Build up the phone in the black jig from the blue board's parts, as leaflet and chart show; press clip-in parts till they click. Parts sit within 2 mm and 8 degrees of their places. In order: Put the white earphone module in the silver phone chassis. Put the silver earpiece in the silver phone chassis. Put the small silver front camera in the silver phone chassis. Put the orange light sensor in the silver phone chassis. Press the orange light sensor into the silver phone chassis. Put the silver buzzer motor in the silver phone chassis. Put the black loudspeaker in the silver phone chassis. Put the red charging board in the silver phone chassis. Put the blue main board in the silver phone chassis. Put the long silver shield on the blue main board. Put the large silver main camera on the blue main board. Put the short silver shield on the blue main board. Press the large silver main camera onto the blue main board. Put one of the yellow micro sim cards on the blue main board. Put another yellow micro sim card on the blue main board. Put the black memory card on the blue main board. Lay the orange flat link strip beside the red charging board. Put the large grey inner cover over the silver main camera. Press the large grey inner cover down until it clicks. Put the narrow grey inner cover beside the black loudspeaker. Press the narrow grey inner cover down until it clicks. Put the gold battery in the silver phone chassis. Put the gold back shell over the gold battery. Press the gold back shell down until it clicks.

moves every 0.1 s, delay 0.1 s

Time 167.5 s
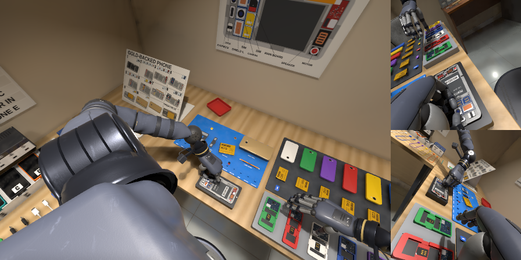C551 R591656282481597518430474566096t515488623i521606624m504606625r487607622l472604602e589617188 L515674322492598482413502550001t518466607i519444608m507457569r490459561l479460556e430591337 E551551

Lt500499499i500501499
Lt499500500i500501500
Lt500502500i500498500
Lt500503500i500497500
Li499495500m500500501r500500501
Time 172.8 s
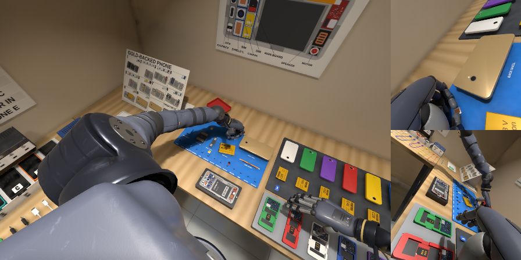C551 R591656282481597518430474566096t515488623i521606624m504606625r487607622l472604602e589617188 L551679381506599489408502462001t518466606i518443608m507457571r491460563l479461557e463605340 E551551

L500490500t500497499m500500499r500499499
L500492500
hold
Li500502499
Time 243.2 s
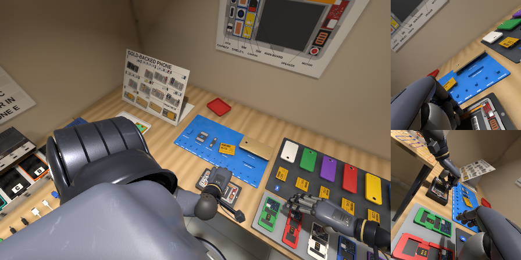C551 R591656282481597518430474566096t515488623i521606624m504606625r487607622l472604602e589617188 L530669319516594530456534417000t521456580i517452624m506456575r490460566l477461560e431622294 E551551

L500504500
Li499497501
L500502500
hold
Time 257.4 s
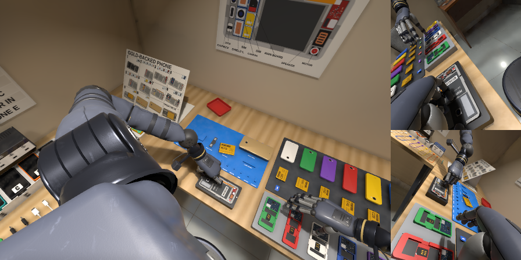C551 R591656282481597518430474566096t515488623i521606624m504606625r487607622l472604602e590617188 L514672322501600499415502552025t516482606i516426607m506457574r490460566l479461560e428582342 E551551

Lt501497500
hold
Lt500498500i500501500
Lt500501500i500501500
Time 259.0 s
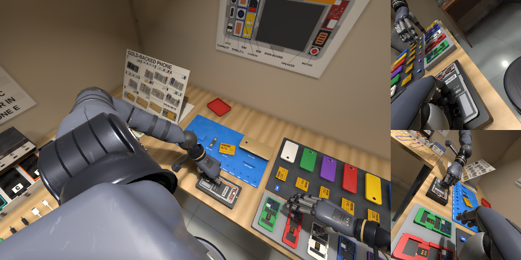C551 R591656282481597518430474566096t515488623i521606624m504606625r487607622l472604602e590617188 L514674322502600499415502552015t517474606i518432607m506457575r490460566l478461560e428583341 E551551

L499498500
L499494500
L500491500
L500493500
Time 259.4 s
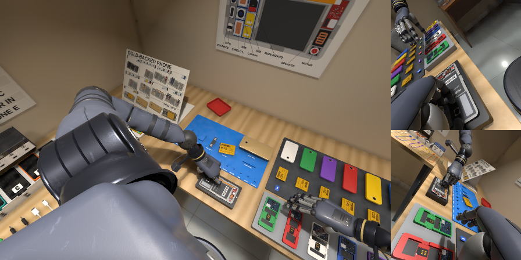C551 R591656282481597518430474566096t515488623i521606624m504606625r487607622l472604602e589617188 L514673322501600499415502552016t517475607i517431608m506457575r490460566l478461559e428582341 E551551

hold
hold
hold
L501493502t500498499i500502499
L501487507t500493497i501507497m500500498r500500498l501500499
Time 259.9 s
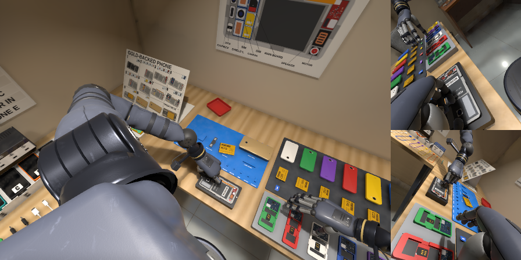C551 R591656282481597518430474566096t515488623i521606624m504606625r487607622l472604602e589617188 L514671322501600499415502552016t517475607i517431608m506457575r490460566l478461559e427581342 E551551

L502486517501499500500t500498499i500502499m500500499r499500500l501500500
L504490528t501494498i501506498m500500498r500500498l500500499
L506494540501499499500t501501501i500501501m500500501r500500501l500500501
L507497548t500499500i500503500m500500501r501500500l501500500
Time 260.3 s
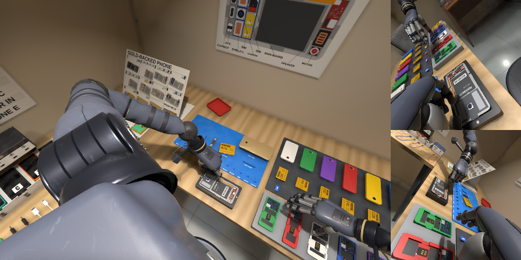C551 R591656282481597518430474566096t515488623i521606624m504606625r487607622l472604602e590617188 L515666329502600500414501552009t517470605i518435606m506457573r490460565l479461559e427578343 E551551

L507499551500499500500t500493498i501508497m500500498r500500498l500500498e511506504
L508500551501498500500t500499500i500502500m500500501r499500500l500500501e514508505
L508500548t500502502i499497502r499500501l500500501
L506501543501499500500r500500502
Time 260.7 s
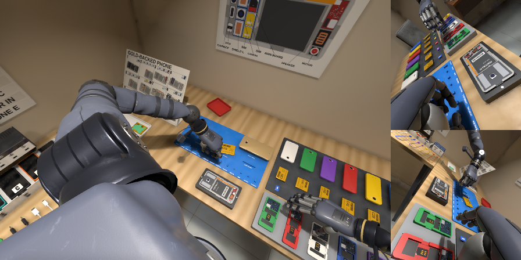C551 R591656282481597518430474566096t515488623i521606624m504606625r487607622l472604602e590617188 L518665350502600500413502550001t518466604i519442605m506457572r490460564l479461558e431580344 E551551

L505502537501499499500
L504505530501498499500t500501500i500499500
L503508521
L502510512
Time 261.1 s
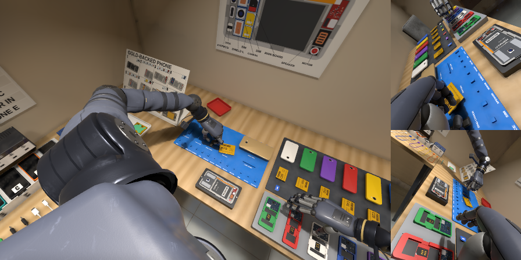C551 R591656282481597518430474566096t515488623i521606624m504606625r487607622l472604602e590617188 L520666367504600501413503548008t518470607i518436608m506457574r490460566l479461559e437585345 E551551

L501506505
L500502501
hold
hold
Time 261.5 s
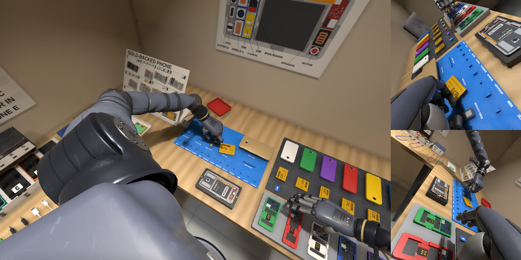C551 R591656282481597518430474566096t515488623i521606624m504606625r487607622l472604602e590617188 L521669370504600502412502548008t518470606i518436608m506457574r490460566l479461559e440588345 E551551

L499509499
L498519497
L499521497
L500516499
L500510500
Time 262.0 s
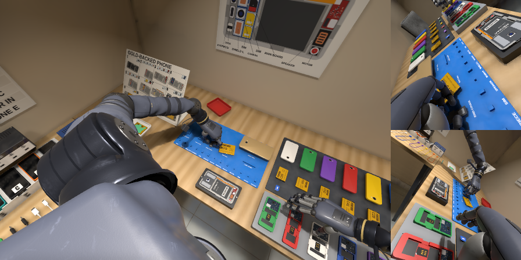C551 R591656282481597518430474566096t515488623i521606624m504606625r487607622l472604602e589617188 L520675369503600502412502548008t518470606i518436608m506457574r490460566l479461559e441591344 E551551

L500505500
L500502500
hold
hold
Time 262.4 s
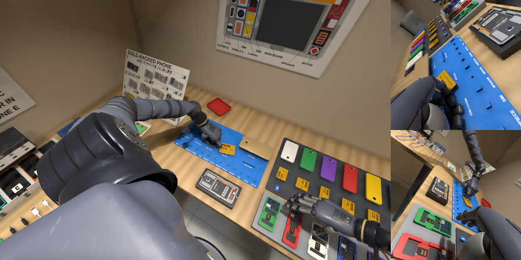C551 R591656282481597518430474566096t515488623i521606624m504606625r487607622l472604602e589617188 L520678369504600502412502548008t518470606i518436608m506457574r490460566l479461559e443593343 E551551

Lt500496500i500504500
Lt500495500i500505500
Li501505500
Li501505500
Lt500501499i500502499m500500499
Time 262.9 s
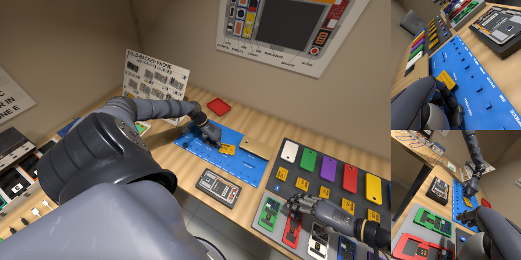C551 R591656282481597518430474566096t515488623i521606624m504606625r487607622l472604602e589617188 L520678369504600502412502548003t517467607i518440608m506457574r490460566l479461559e443593343 E551551

Lm500500498r500500498l500500498
L499500500m500500497r500500497
L499498500t500498499i500502499m500500497l500500497
L500496500t500498500r500499498l500499498
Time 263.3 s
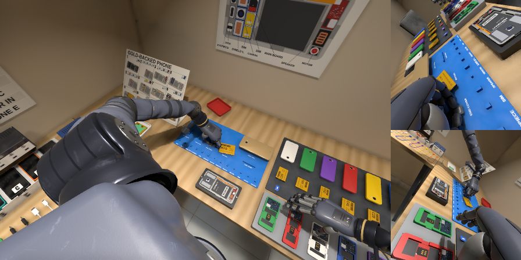C551 R591656282481597518430474566096t515488623i521606624m504606625r487607622l472604602e589617188 L520678369503600502412502548003t517468606i518441608m506457572r490460564l479461558e443593343 E551551

L500492500m500500498r500499498
L500490500
L500493500
hold
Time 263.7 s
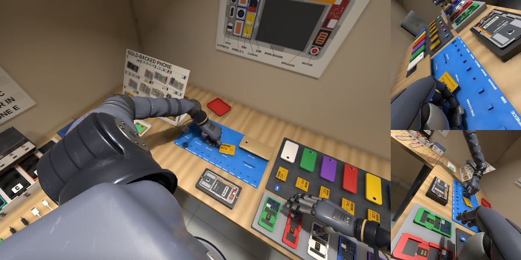C551 R591656282481597518430474566096t515488623i521606624m504606625r487607622l472604602e589617188 L520675369503600502412502548003t517467607i518441608m506457570r490459562l478460556e441591344 E551551

hold
hold
L500492499
L501483496
L503479486500500501500
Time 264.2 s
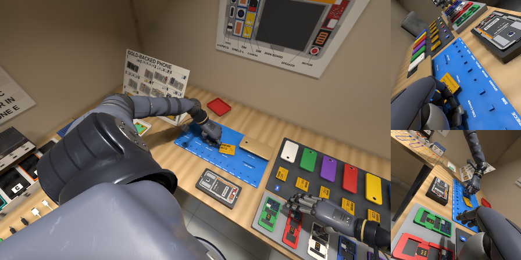C551 R591656282481597518430474566096t515488623i521606624m504606625r487607622l472604602e589617188 L520673369504600502412502548003t517467607i518441608m506457570r490459562l478460556e441590344 E551551

L506480473500499502500
L509486460499499503500
L511493451498499503500e496491502
L512498446498499503500
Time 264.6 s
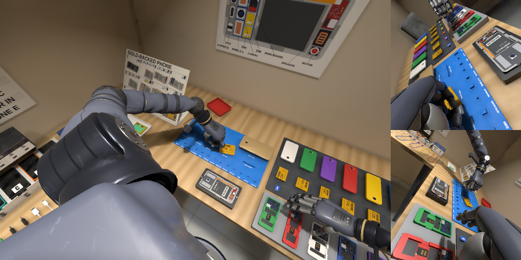C551 R591656282481597518430474566096t515488623i521606624m504606625r487607622l472604602e590617188 L523665359501600502412500547003t517467607i518441608m506457570r490459562l478460556e436584345 E551551

L513499445499499503500
L513500443499499503500
L513499444498499503500
L512500445498499503500
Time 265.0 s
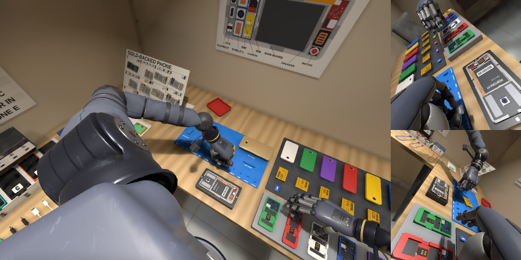C551 R591656282481597518430474566096t515488623i521606624m504606625r487607622l472604602e589617188 L528665335496600500411496546003t517467607i518441608m506457570r490459562l478460556e437585345 E551551

L512501447499499503500
L511503452499499503500
L510505459499499503500
L507510469499499503500
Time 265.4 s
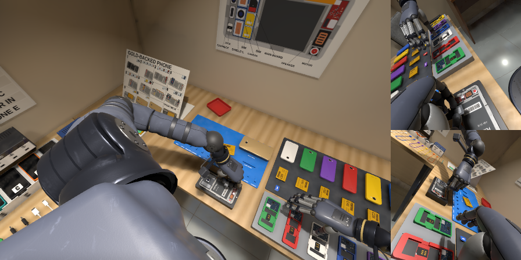C551 R591656282481597518430474566096t515488623i521606624m504606625r487607622l472604602e589617188 L533666313492600498411493545003t517467607i518441608m506457570r490459562l478460556e442594342 E551551

L504515478499500502500
L502515489499500501500
L501512496
L500507500
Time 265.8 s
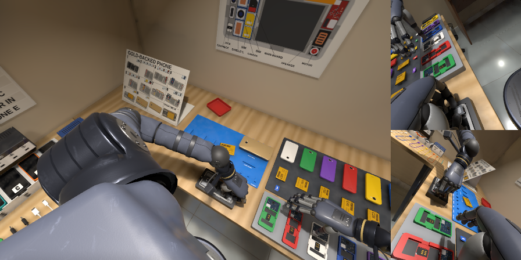C551 R591656282481597518430474566096t515488623i521606624m504606625r487607622l472604602e589617188 L535671303488599497411491544003t517467607i518441608m506457570r490459562l478460556e446601339 E551551

hold
hold
hold
hold
L501502501496501501500
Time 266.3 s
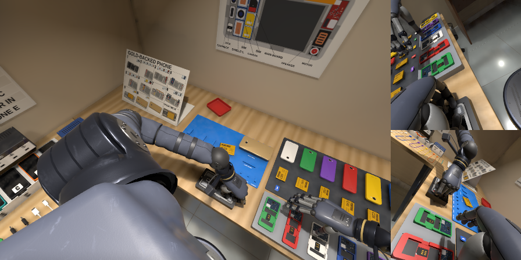C551 R591656282481597518430474566096t515488623i521606624m504606625r487607622l472604602e589617188 L535673303488599496411491544003t517467607i518441608m506457570r490459562l478460556e447602338 E551551

L502503501493502501500
L502502501495502501500
hold
L500500500499500500500
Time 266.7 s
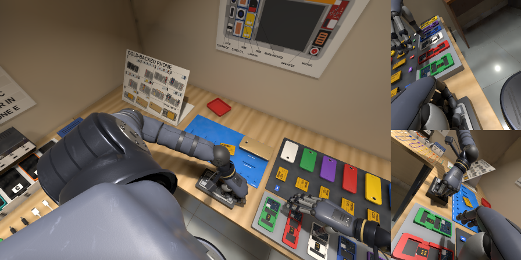C551 R591656282481597518430474566096t515488623i521606624m504606625r487607622l472604602e589617188 L536674303487599490412493547003t517467607i518441608m506457570r490459562l478460556e448602339 E551551

hold
hold
hold
hold
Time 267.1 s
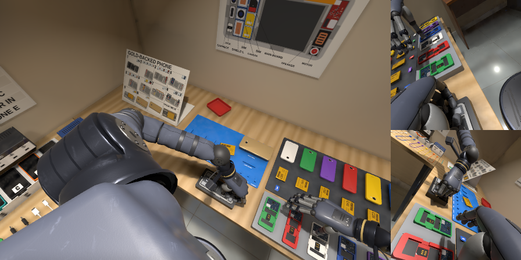C551 R591656282481597518430474566096t515488623i521606624m504606625r487607622l472604602e589617188 L536674303487599490412494547003t517467607i518441608m506457570r490459562l478460556e448601339 E551551

Lt500499499i500501500
Lt499500500i500501500
Lt500502500i500498500
Lt500503500i500497500
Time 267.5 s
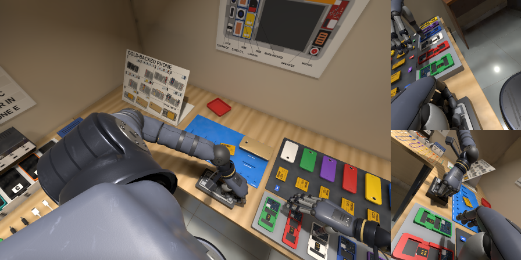C551 R591656282481597518430474566096t515488623i521606624m504606625r487607622l472604602e589617188 L536674303487599489412494547003t517467607i518441608m506457570r490459562l478460556e448601339 E551551

hold
Lt500501500i499497500m500500501r500500501l500500501
L500499500m500500503r500500502l500500502
L500497500
L500494500r500500502
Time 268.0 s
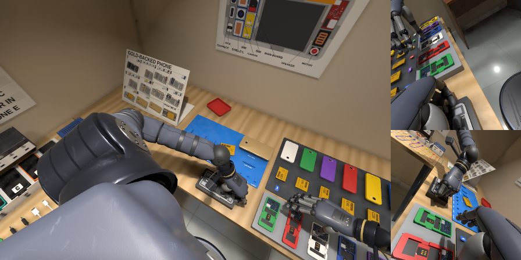C551 R591656282481597518430474566096t515488623i521606624m504606625r487607622l472604602e589617188 L536674303487599489412493547008t517470607i518437608m506457571r490459563l478460557e448601339 E551551

L500492500m500500502
L500493500r500501502l500501501
L500496500
hold
